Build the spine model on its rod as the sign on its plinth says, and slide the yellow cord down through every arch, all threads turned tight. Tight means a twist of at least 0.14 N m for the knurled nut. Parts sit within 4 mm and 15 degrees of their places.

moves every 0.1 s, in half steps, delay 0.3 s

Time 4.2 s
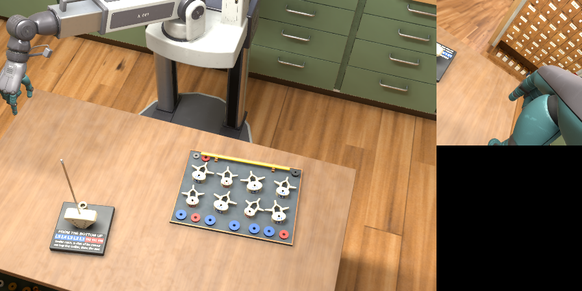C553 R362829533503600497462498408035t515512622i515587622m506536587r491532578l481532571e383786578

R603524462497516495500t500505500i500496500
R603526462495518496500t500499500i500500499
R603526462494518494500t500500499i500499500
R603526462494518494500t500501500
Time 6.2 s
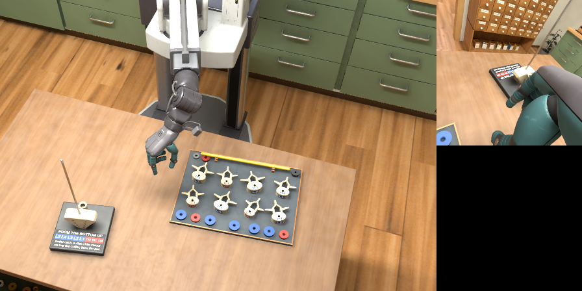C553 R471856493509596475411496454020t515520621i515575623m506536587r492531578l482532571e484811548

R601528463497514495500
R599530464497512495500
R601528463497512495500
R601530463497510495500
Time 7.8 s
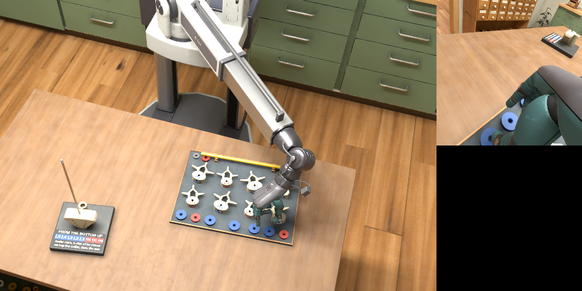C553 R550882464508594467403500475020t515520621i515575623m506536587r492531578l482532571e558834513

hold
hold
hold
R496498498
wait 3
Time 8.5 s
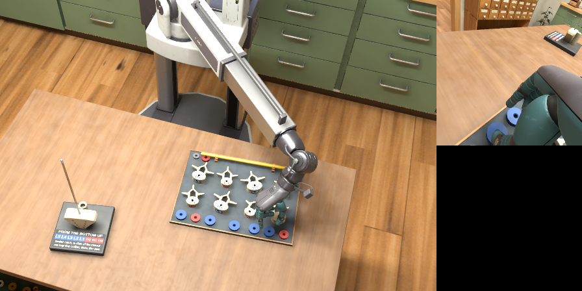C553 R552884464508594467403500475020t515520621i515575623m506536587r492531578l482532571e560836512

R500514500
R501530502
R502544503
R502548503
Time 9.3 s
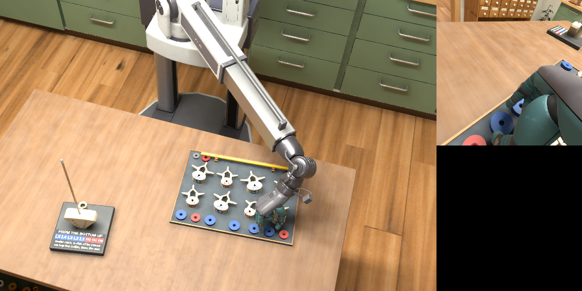C553 R552893464508594467403500475020t515520621i515575623m506536587r492531578l482532571e561843512

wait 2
Rt500503501i500497500
Rt500504501i500496500
Ri500496500
Rt500506500i500496500
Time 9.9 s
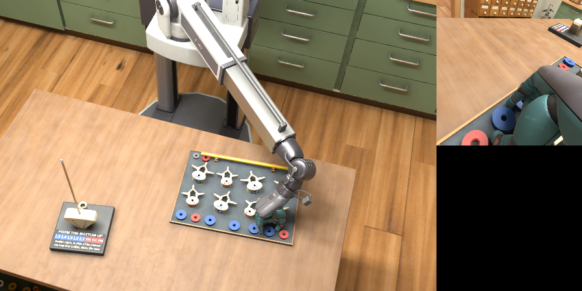C553 R552895465508594467403500475020t515520621i515575623m506536587r492531578l482532571e561846513

Ri500496500
Rt500506499i500495499
Rm500500499l501500500
Rt500508498i501494499m500499496r500499496l501499497
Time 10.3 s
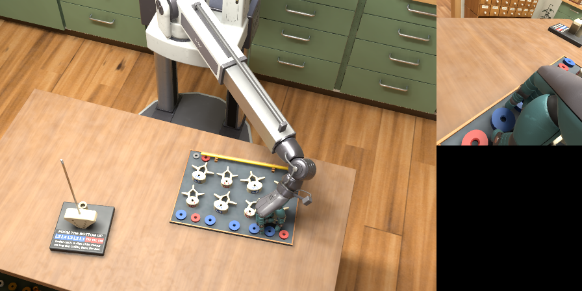C553 R553895465509594467403500475016t516522623i515570623m506536587r492531578l482532571e561846513

R496494498m500498496l502499496
R496484498m500498496r500499496
R493466499t500506498i500495499m500498496r500499496l502499496
R487448501t500505499i500495500m500499496r500499496l501500497
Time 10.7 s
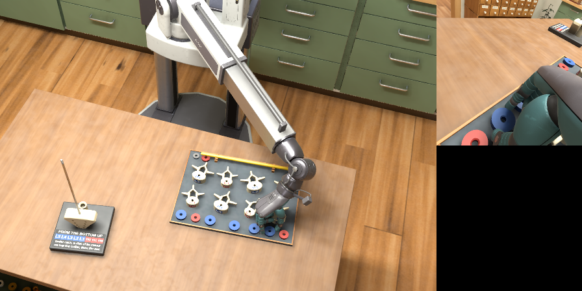C553 R552895465509594467403500475014t516523623i515569623m506536585r492531576l482532569e561846513

R470430501
R455416502m500500497r500500497
R442412503
R430414503500502500500
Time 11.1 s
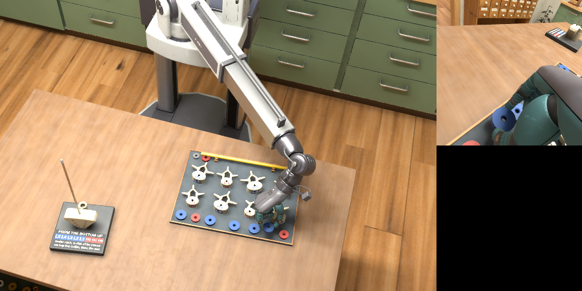C553 R551887465508594467403500475013t515524622i515570623m506534581r492529572l483531564e560840513

R423420502500506500500
R419424502500506500500
R415428504500506500500
R411430505500508500500
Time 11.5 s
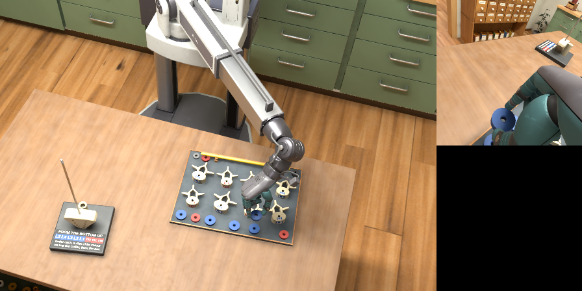C553 R538869465508594467403500476013t515523622i515569623m506534578r492529571l483531563e550825514

R411432505498510501500
R408434504498508501500
R408438504501508502500
R406440505501510502500
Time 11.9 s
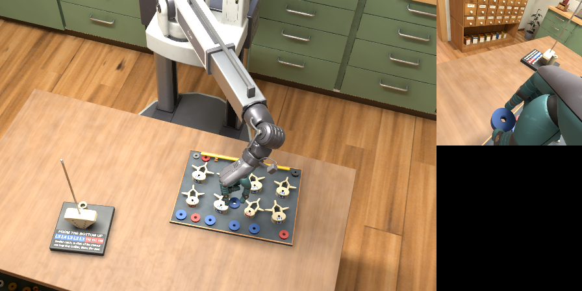C553 R520854467507594467402501481013t515523622i515569623m506534578r492529571l483531563e535811515

R405440503500510500500
R403442504500510500500
R403442504500510500500
R403444504500510500500
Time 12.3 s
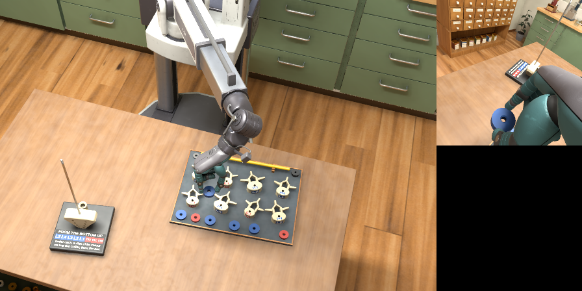C553 R501840468504594466401500487013t515523622i515569623m506534578r492529571l483531563e520800515

R402446505501510502500
R402446505499510503500
R401448503498510501500
R401448503500510500500
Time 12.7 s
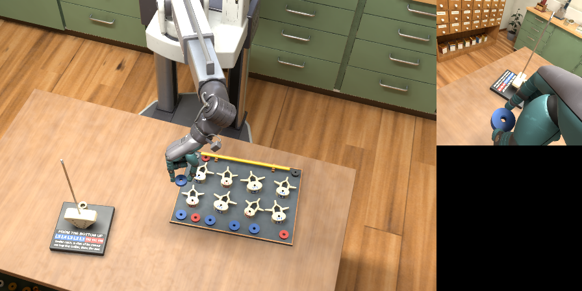C553 R481828469503594466400501494013t515523622i515569623m506534578r492529571l483531563e504789515

R399450504500510500500
R399450504501510502500
R399452504501508502500
R397454505500508500500
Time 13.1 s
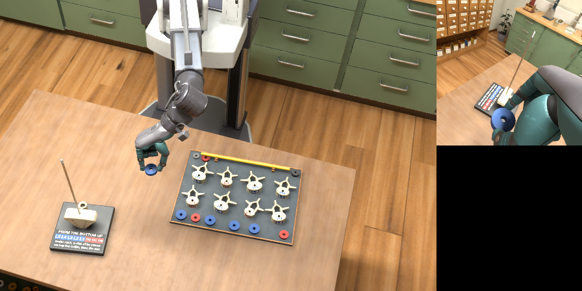C553 R461817471500594466400501501013t515523622i515569623m506534578r492529571l483531563e488780515

R396458506498506501500
R396460506498506501500
R393462505500506500500
R390468505
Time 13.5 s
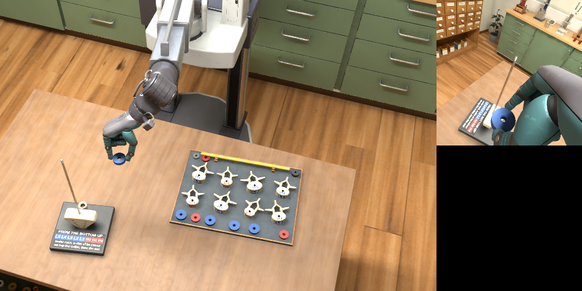C553 R440807472498594466400501507013t515523622i515569623m506534578r492529571l483531563e472771514

R397478505
R411486505499502503500
R430494503
R450500501
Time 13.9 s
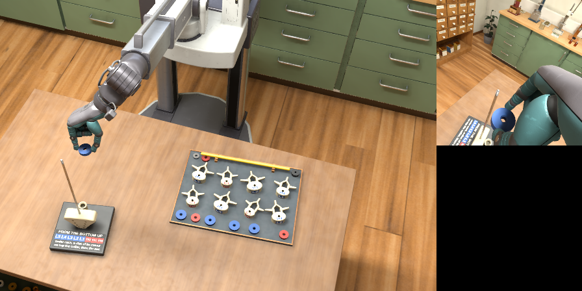C553 R418800473498594466400501509013t515523622i515569623m506534578r492529571l483531563e453764514

R470504501
R487502501500500500500
hold
hold
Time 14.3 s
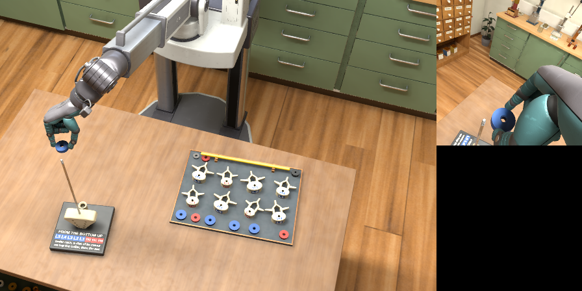C553 R405799474497594466400500510013t515523622i515569623m506534578r492529571l483531563e440763514

hold
hold
R500502500
hold
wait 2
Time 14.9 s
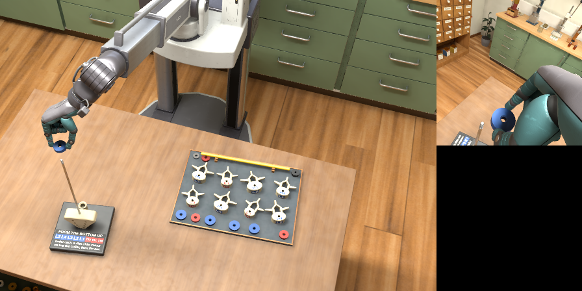C553 R404799474497594466400500510013t515523622i515569623m506534578r492529571l483531563e439763514

R500504491
R499508482499500503500
R501510477
R502510478499500503500
R502510478501500502500
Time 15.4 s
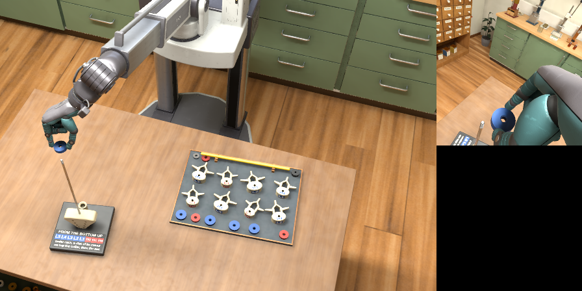C553 R404800474497594466400500510013t515523622i515569623m506534578r492529571l483531563e439763514

R500510479501500502500
R499510487501500502500
R500510496
R498510501
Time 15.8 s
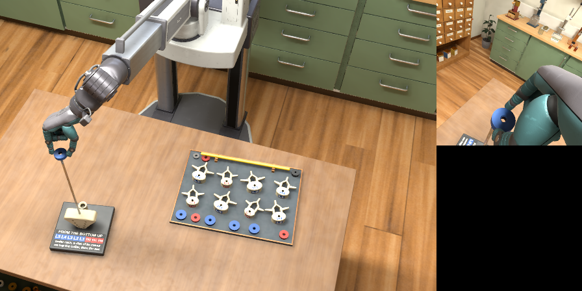C553 R405802469495594466401498510013t515523622i515569623m506534578r492529571l483531563e441765510

R498512501
R497514499
R499516498
R497526499
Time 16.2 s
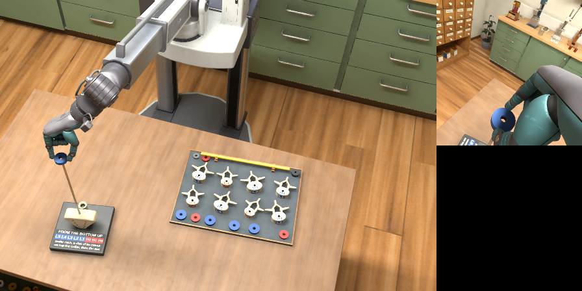C553 R405804468494594466401497510013t515523622i515569623m506534578r492529571l483531563e441767508

R498538501
R498556501
R500570500
R499586498
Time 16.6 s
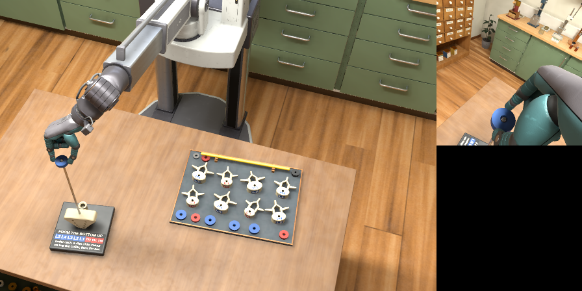C553 R405808467494594466401497510013t515523622i515569623m506534578r492529571l483531563e441771508

R497596499
R497602499
R498602501
R498600501
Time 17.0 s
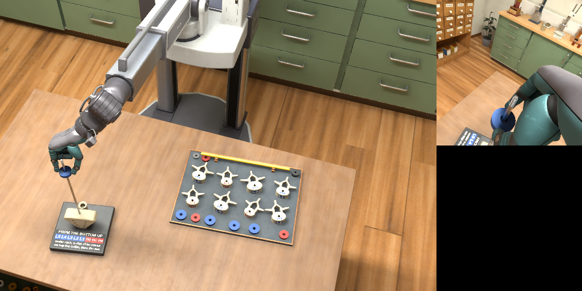C553 R405822468494594466401497510013t515523622i515569623m506534578r492529571l483531563e441783509

R498602501
R499602498t501506499l501500500
R499600498i501495499m500500499r500500498
R500592500i501494499m500500498r500500497l501500499
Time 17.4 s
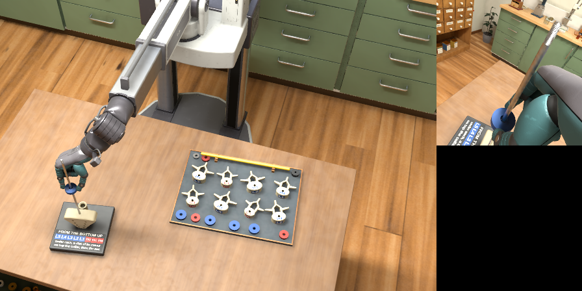C553 R405844468494594466401497510013t515523622i515569623m506534578r492529571l483531563e441802509

R498582501i501495499
R498564501
R498548501
R500530500t500505499i500496500m500500501r499500499
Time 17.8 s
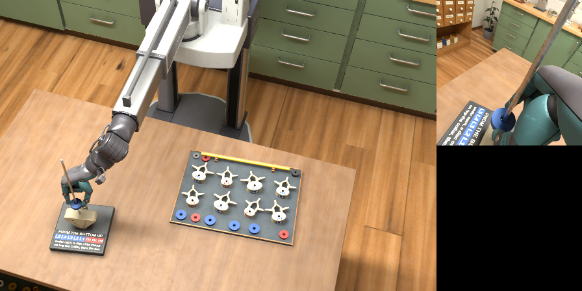C553 R405864467494594466401497510013t516523622i516569623m506534578r492529570l483531563e441820509

R499518498r499500500l501500501
R497506499
hold
hold
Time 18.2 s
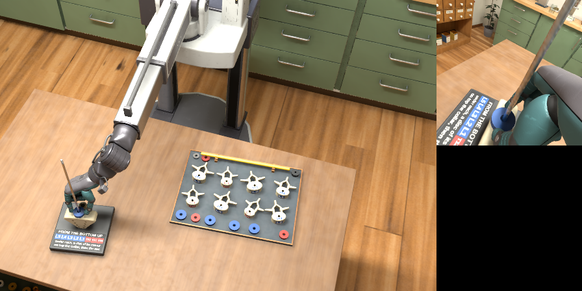C553 R405875468494594466401497510013t516524622i516570623m506534577r492529569l483531562e441829509

hold
Rt500502500i500498500l500500501
R499500498t500501500i500501500l500500499
Rt500499500l501500500
R498498501i500501500l501500500
R498490505t500498500i500501500
R500478516t500498500
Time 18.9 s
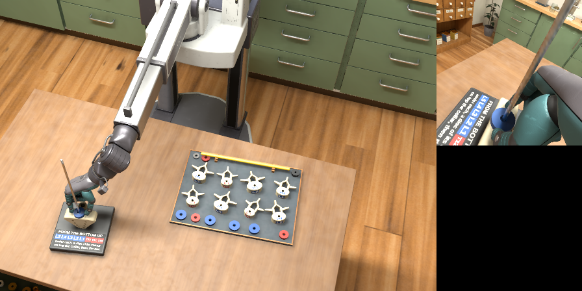C553 R405876468494594466401497510014t516523622i515571623m506534578r492529570l482530562e441830509

R505474536t500495500i500505500r500500501
R515478556t500492500i500509500m500501503r500501503l500500504
R547486558t499490500i500511500r500501506l500501506
R581494550t499489500i500511500m500501503r500501506
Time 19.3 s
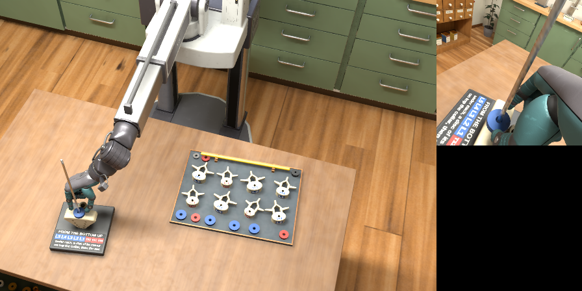C553 R405873470494594466401497510016t516521622i515571623m506534578r492529570l482530562e441828511

R602502539500498500500i500508499m500501503r500501503l500502505
R607504531t500496500m500501503r500501502
R608504528500496500500m500501503
R607504527499494498500m500501503r500500501l500501502
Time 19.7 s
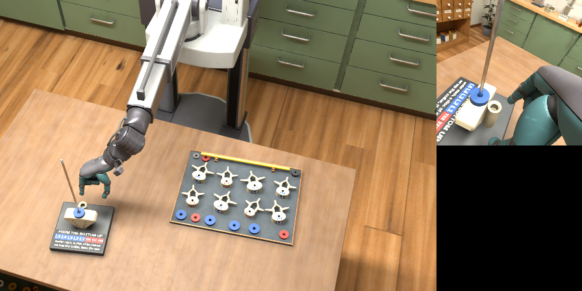C553 R417870481494594466401497510034t515510622i515583623m506535581r492530576l482531567e450825522

R608506524499494498500m500501504
R609506521501494497500
R609504521501492497500
R609504521498490497500
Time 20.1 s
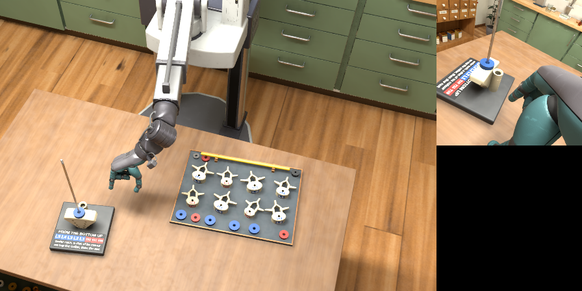C553 R440871487495593465400497507039t515508622i515587623m506536584r492531578l482532570e469826530

R608504520498490497500
R609506519499490498500
R608506520499490498500
R608506520498490497500
